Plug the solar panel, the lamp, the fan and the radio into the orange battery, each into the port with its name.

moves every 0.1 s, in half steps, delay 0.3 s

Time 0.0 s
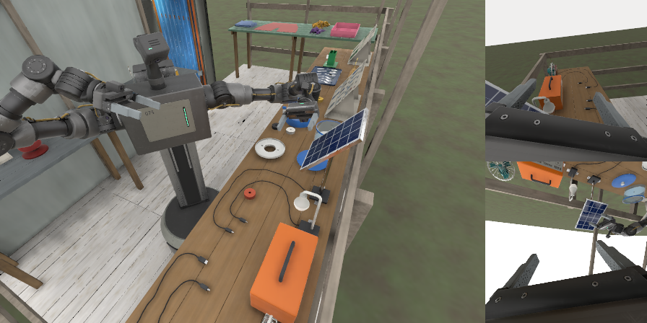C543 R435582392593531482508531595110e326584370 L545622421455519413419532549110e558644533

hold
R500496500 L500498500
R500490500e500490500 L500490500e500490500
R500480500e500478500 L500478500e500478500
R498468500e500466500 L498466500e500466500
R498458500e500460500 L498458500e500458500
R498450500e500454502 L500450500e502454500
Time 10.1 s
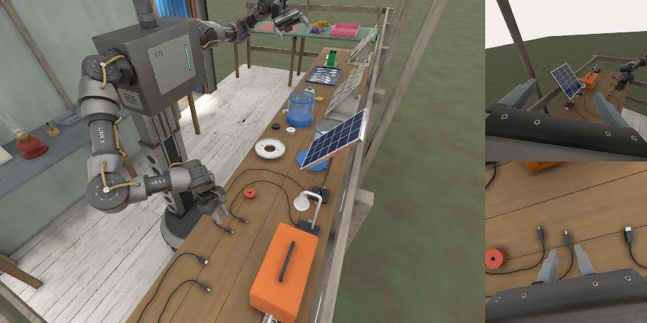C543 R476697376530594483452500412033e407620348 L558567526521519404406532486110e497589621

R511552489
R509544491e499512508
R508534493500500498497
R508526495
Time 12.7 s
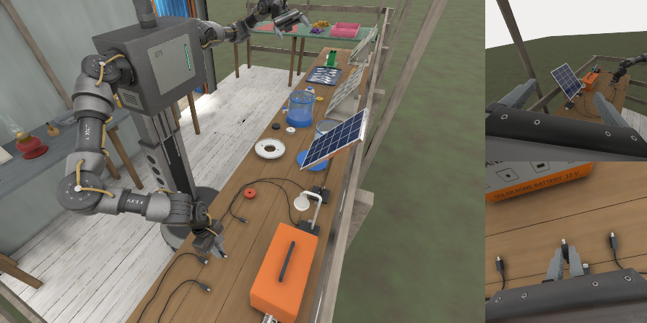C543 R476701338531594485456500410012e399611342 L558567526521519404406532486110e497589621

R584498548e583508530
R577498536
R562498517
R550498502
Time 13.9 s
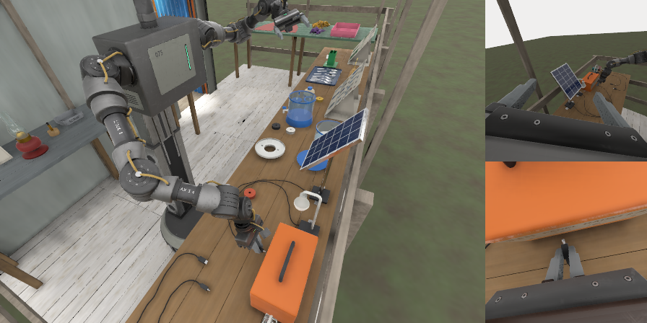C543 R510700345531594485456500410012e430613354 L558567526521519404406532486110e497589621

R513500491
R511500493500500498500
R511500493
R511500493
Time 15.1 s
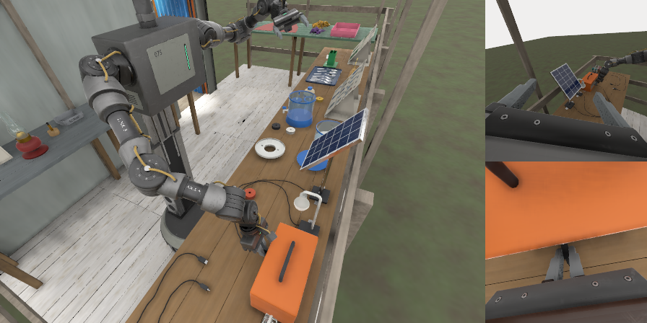C543 R515700342530594485456500410012e437612357 L557567526521519404406532486110e497589621

R500500500
R496500500 L502500496
L500500498
hold
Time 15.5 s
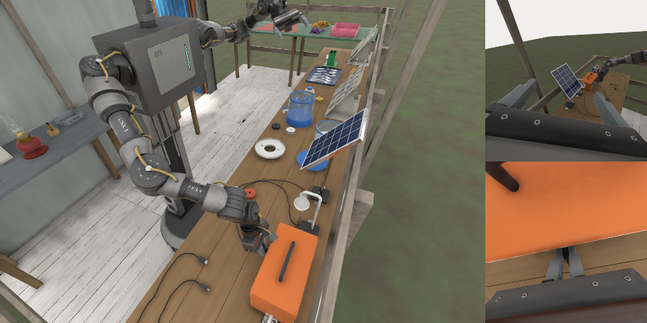C543 R515700342531594485455500410012e436613356 L558567526521519404406532486110e497589621

hold
R498500500500500500522
R498498500
R492486503
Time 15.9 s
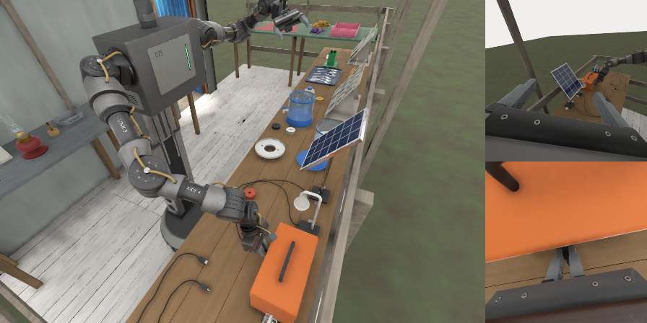C543 R515700342531594485455500411012e435613356 L558567526521519404406532486110e497589621

R483472509
R468452523
R457436539e453482462
R451454564498502498500e456494473
R452490584500504500500e467514491
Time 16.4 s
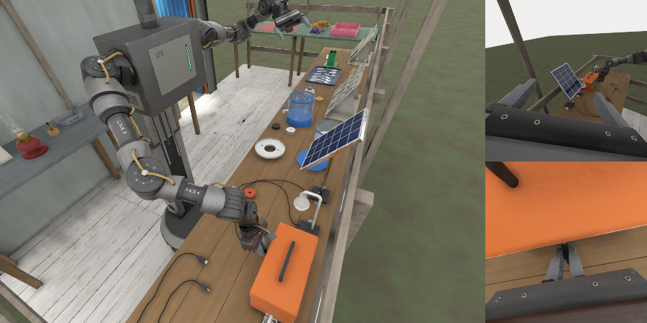C543 R513697344530594485455500411015e431612353 L559568525520519404406532486110e497589621

R459512591500506500500
R459522593500506500500
R459524593500504500500
R459524591500504500500
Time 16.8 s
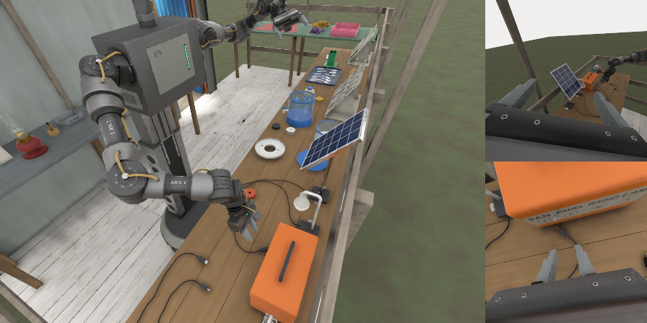C543 R503692359531594484453500412034e424614350 L557567526521519404406532486110e497589621

R462526583500504500500
R468530573
R476528556
R483522541500502500500e505516514 L502500498
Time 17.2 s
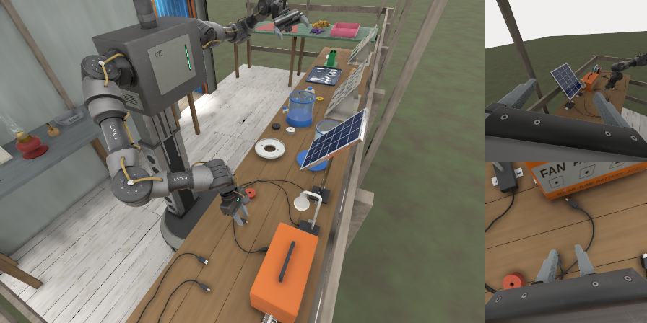C543 R494697377531594482450500413034e423621355 L557567526520519404406532486110e497589621

R490512521e505506508
hold
hold
R500500500
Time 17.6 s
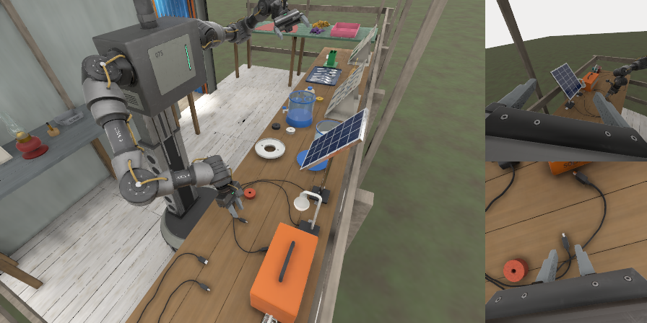C543 R491701386530593482449500414034e423625358 L558567526521519404406532486110e497589621

hold
R504512498502498500500
R510534493502494500500
R513546491500492500500
R513542491500492500500
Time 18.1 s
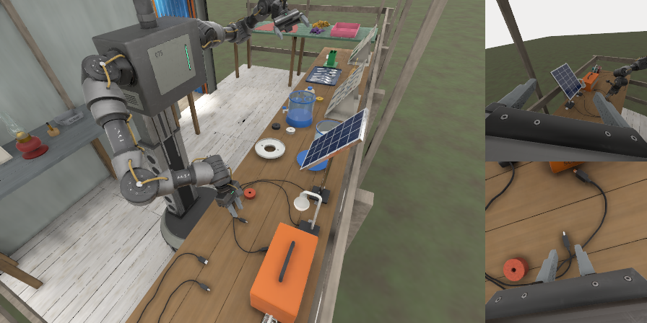C543 R491701386530594482449500414034e423626358 L558567526521519404406532486110e497589621

R511532493500496500496
R510528495500498500500
R508520495
hold
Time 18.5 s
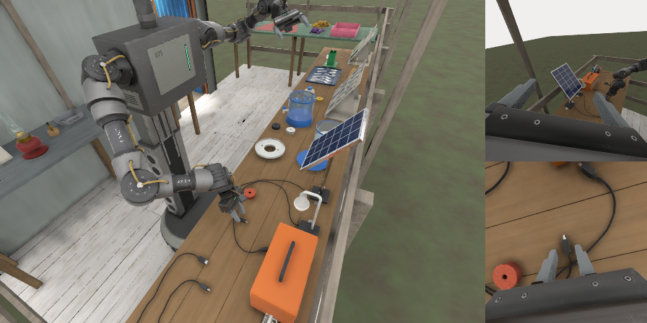C543 R493710385531594484453500412034e422628359 L558567526521519404406532486110e497589621

hold
hold
R500500500500500500470
hold
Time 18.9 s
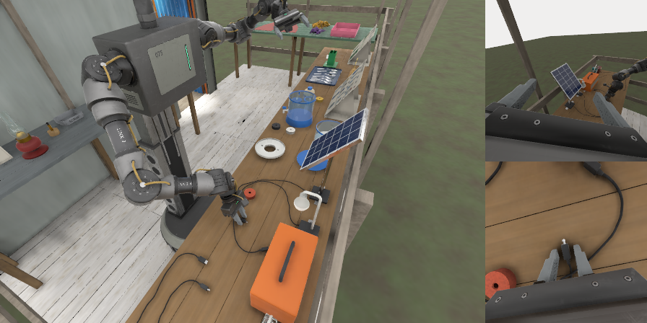C543 R495713384531594484454500411030e422629360 L558567526521519404406532486110e497589621

hold
hold
hold
hold
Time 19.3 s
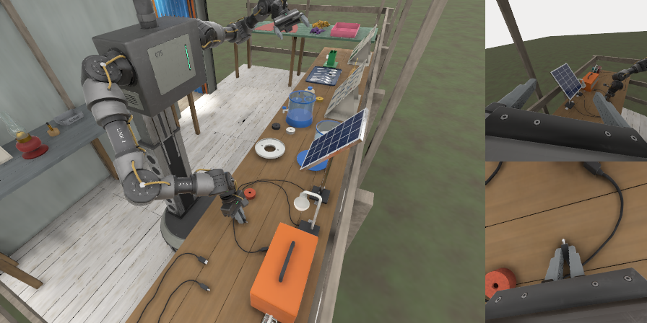C543 R495713384531594484454500411012e422629360 L558567526521519404406532486110e497589621

R503480508500496500500
R505456518500494498500
R512428527500490498500e523474492
R515408535500486500500e538466493
R517396539500484500500e552456496
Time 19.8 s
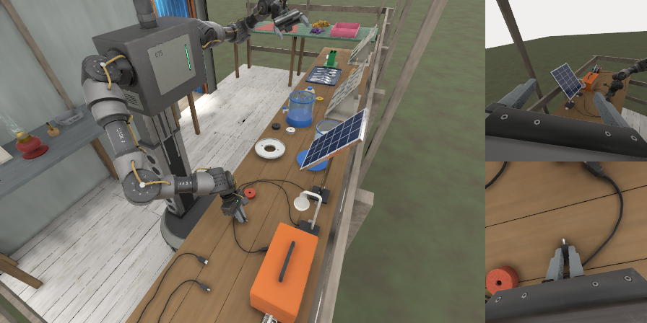C543 R495711385531594485455500410012e422628360 L558567526521519404406532486110e497589621

R517394541500482500500e565434491
R519392541498482500500e579406488
R519390541498482502500e583386489
R517390541500484502500e578374496
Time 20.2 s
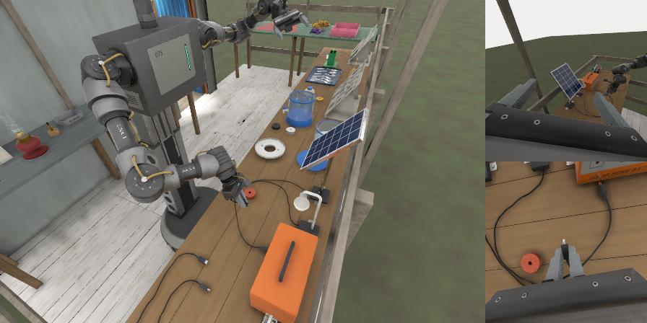C543 R498692392534593488464501407012e428622358 L558567526521519404406532486110e497589621

R515392543500484502500e570366501
R515390543500482500500e561358505
R517390543500482500500e551354512
R517390543500482502500e542348523 Le498498502
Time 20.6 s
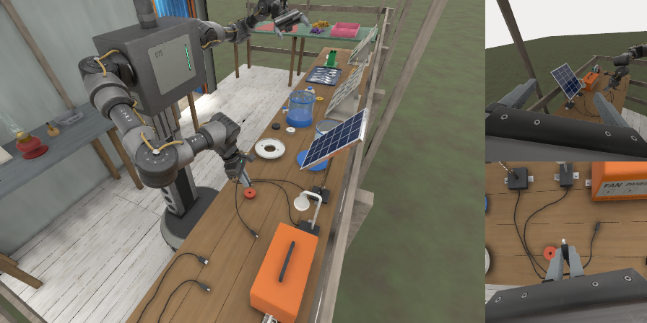C543 R502667402536593492478500403012e447594356 L558567526521519404406532486110e497589621

R517390541500482502500e528346528
R515390541500482500500e514354531
R515390537500482500500e502376528
R513398513500486500500e485410511
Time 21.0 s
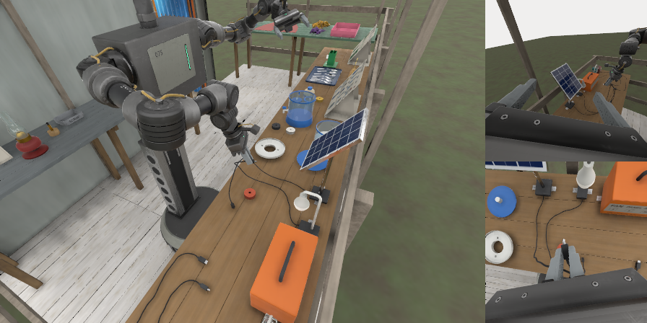C543 R506644410537593496490500400012e456564360 L558567526521519404406532486110e497588621

R511412483e469438490
R504450444502510500500e460470473
R495488414502526500500e457494461
R490520394500534500500
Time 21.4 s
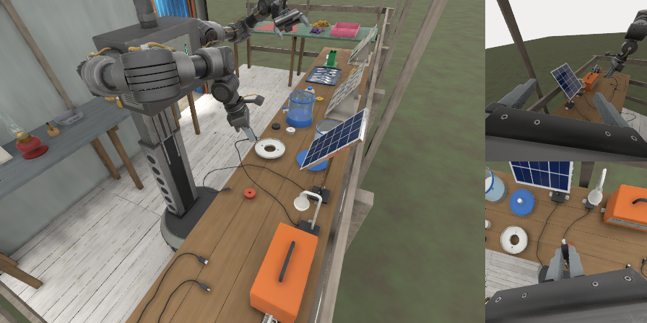C543 R508623413538593500500500400012e453543363 L558567526520519404406532486110e497588621

R487532387498532500500
R485536387500532500500
R485536387500532500500
R485540387500532500500e455528463
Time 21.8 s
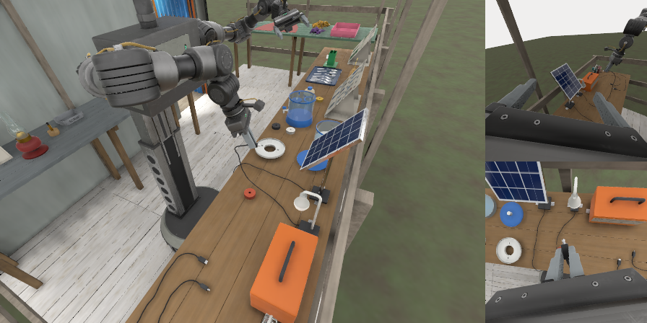C543 R507625393537593492480500402012e444545354 L558567526520519404406532486110e497588621

R483544389498532500500
R482552393498534500500
R480558401500532500500
R481566407500522500500
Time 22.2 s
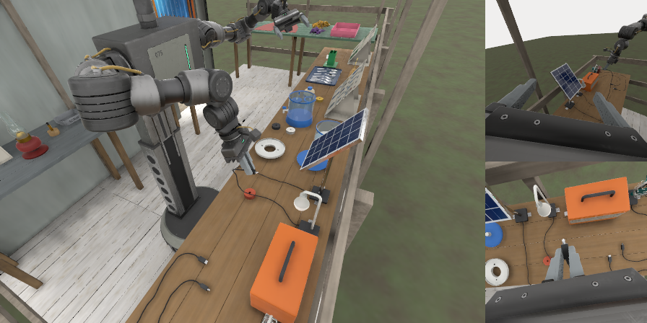C543 R504633370534593484458500409012e435552346 L558567526521519404406532486110e497588621

R479574413500510500500
R478582421500500500500
R478588429500494500500
R479592439500492500500
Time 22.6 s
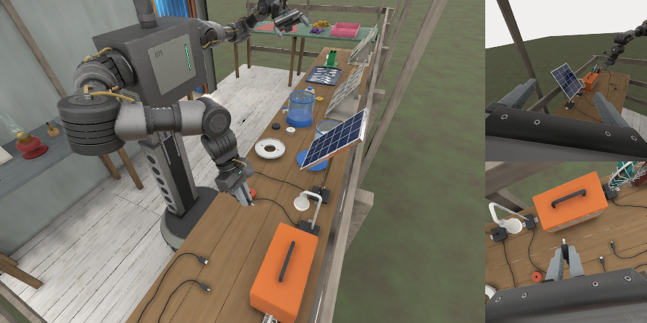C543 R500647351530593479444500417012e427562340 L558567526521519404406532486110e497588621

R478598444500492500500
R478600450500490500500
R476602450500490500500e484554499
R476602452500492500500e490550503
